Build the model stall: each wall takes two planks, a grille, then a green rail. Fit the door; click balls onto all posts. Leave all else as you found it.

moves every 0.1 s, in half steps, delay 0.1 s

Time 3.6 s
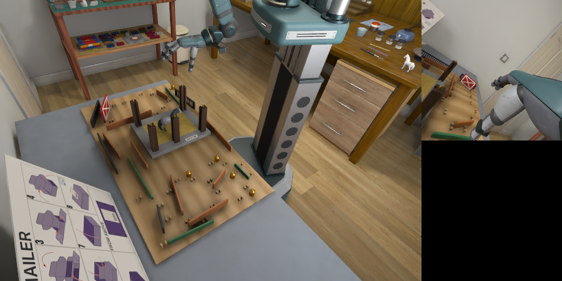C544 R471621477454588486414452483096t515488623i523606624m506606625e490505487

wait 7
Ri501500500
Rm501500500
Ri502500500m502500500
Rm502500500
hold
hold
hold
hold
R480498489503498491500t500509501i501488501m500491500
R456498474505494483500t500511501i501485501m500488500
R432494458511492474500t500513501i500487500m500488500
R417492450512490467500t500512500i500489500m500488500
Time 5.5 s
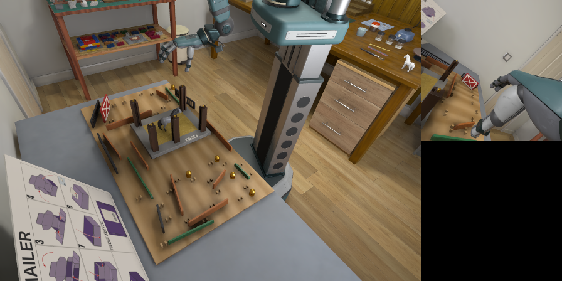C544 R466622475459590487412457480087t515495624i524595626m506599625e493500486

R405490443515490462500t500512500i500488500m500488500
R402492440515490459500t500512500i500487500m500488500
R405492440515492462500t500512500i500488500m500488500
R413492446514492466500t500511500i500488500m500488500
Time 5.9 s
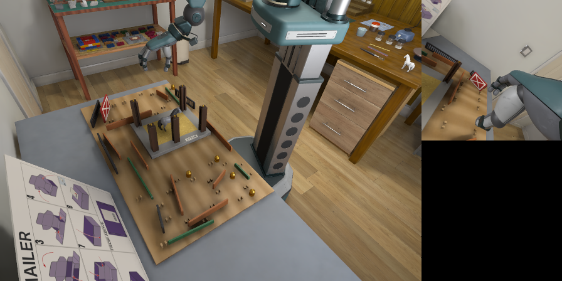C544 R448621464484599495406483471058t515509624i524580625m506584625e502488485

R435496458512494473500t500510500i500488500m500488500
R454498469508496480500t500509500i500488500m500488500
R476498485504498490500t500510500i500494500m500488500
Rt500510500i500495500m500495500
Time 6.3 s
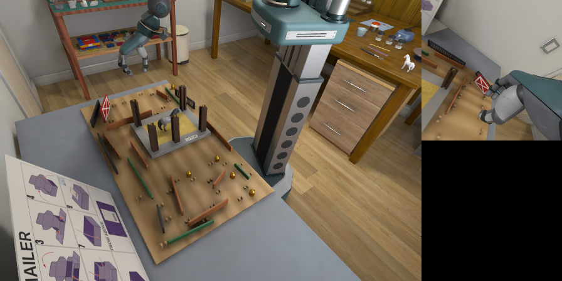C544 R434619455505600503406505466032t515521625i524566626m506570626e501490482

R500500500500500500500t500504500m500495500
Rt500504500
Rt500502499i500498499m500497499
Rt500503500i500500499m500499500
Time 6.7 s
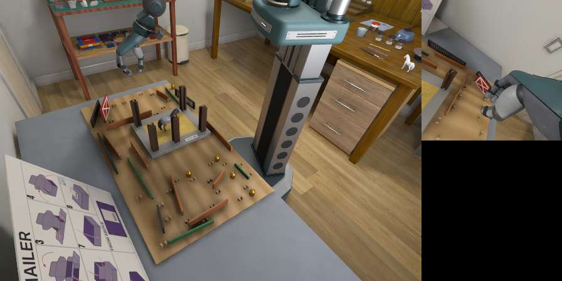C544 R433619455506600503406507466018t515529625i524561626m506562626e501491482

R501498501i500501500e504500501
Re506502503
Re507504501
Re509506503
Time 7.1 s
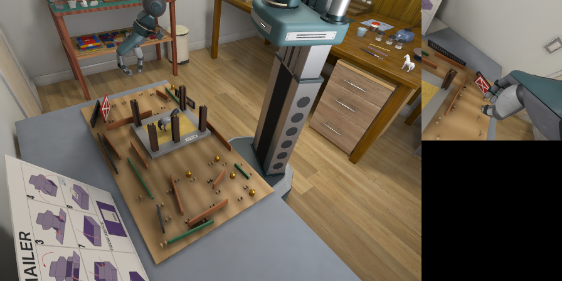C544 R433619455506600503406507466015t515532625i524562625m506561626e502491483

Ri500499500e510508504
R500498500e513508504
Re514510506
Re517512505
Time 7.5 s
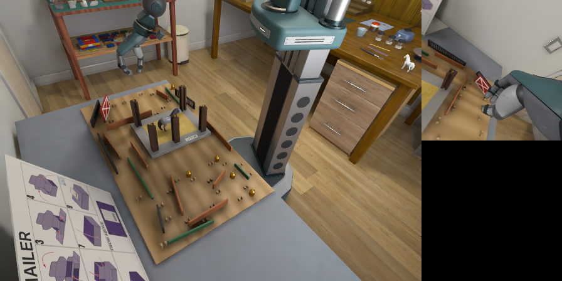C544 R433619455506600503406507466014t515532625i524561625m506561626e504493483

Re518514507
Re521516507
Re523518508
Re523520508
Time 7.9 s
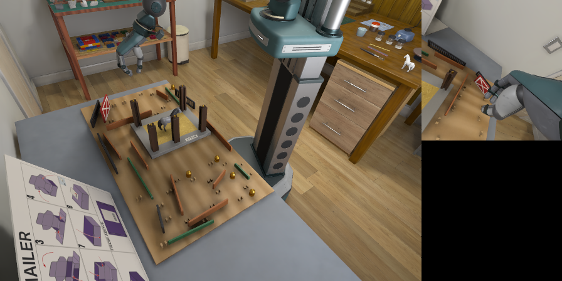C544 R433619455506600503406507466014t515532625i524561625m506561626e507495484

Re523520508
Re523520508
Re523522508
Re523524508
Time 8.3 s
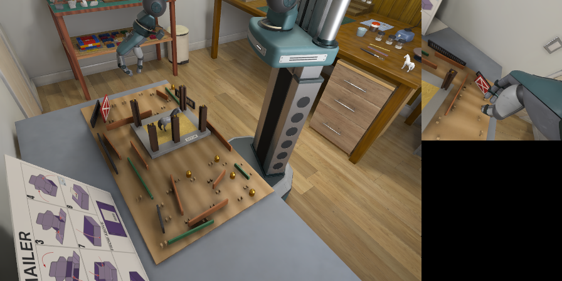C544 R433619455506600503406507466014t515532625i524561625m506561626e513501487

Re523524508
Re521524507
Re521524507
Re521526507
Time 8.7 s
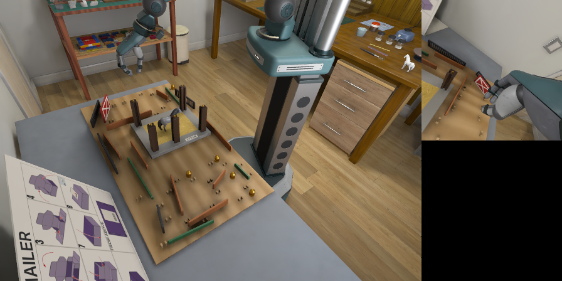C544 R433619455506600503406507466014t515532625i524561625m506561626e518506488

Re521528507
Re521528507
R500502500e518528507
Re517524505
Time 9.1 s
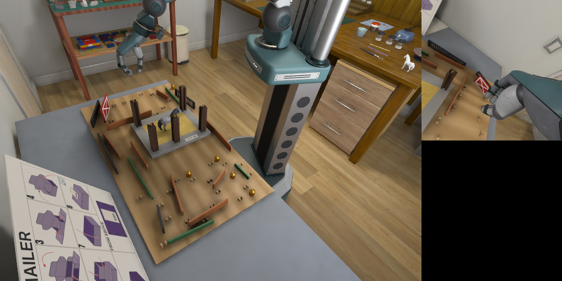C544 R433619455506600503406507466014t515532625i524561625m506561626e521510489

Re513520504
Re509514503
Re506512503
hold
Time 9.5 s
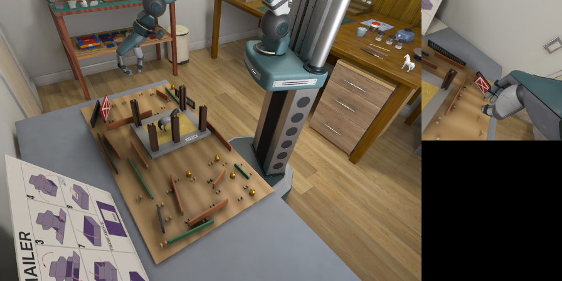C544 R433619455506600503406507466014t515532625i524561625m506561626e524515490

R500502500
hold
hold
hold
B501500506
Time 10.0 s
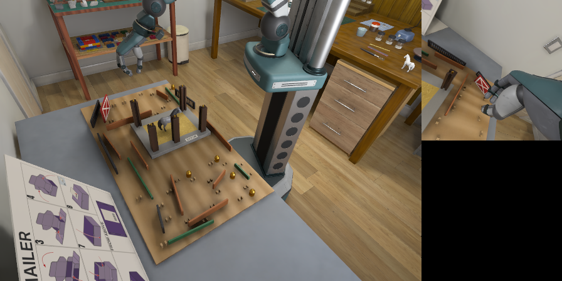C544 R433619455506600503406507466014t515532625i524561625m506561626e524515490

B503500520
B505500538
R500500497 B506500553
B507500563
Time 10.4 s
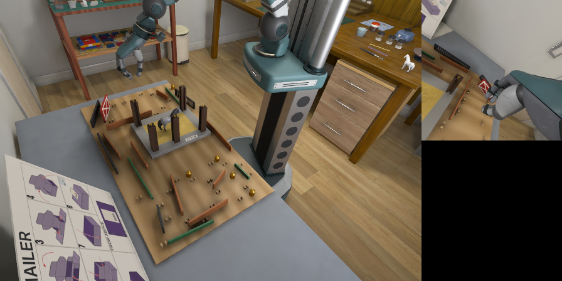C544 R435619447506600503408507461014t515532625i524561625m506561626e524515487

R501500499 B509501570
B509501572
B509501569
B508500561
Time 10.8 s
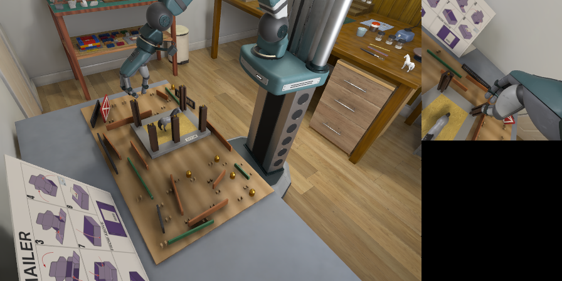C544 R449619415505600505419507442014t515532625i524561625m506561626e527515473

B507500550
B504500536
R499500501 B502500519
B506500505
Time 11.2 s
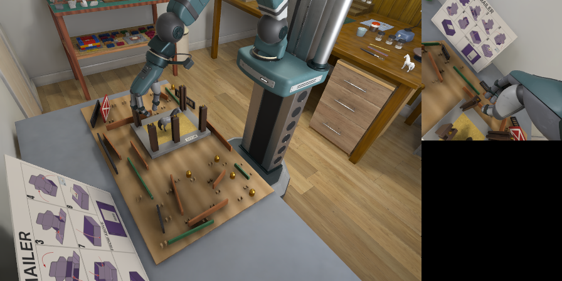C544 R460619398505600505427507432014t515532625i524561625m506561626e529515467

R499500501 B518500499
B532500499
B538500500
R499502499 B532500500
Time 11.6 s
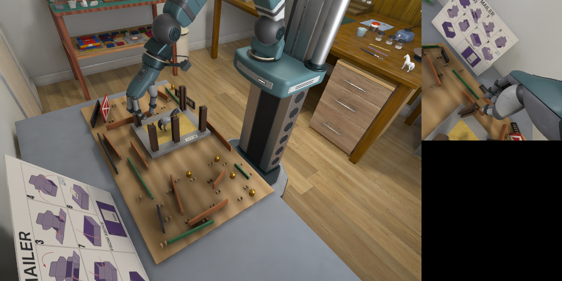C544 R452619393504600505427507431014t515532625i524561625m506561626e520515461

B517500500
hold
hold
hold
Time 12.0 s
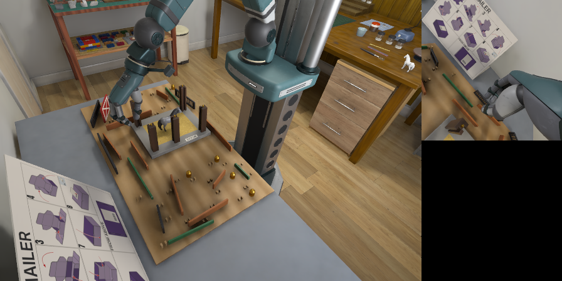C544 R447619389504600505428507431014t515532625i524561625m506561626e517515458

hold
hold
hold
R499520501
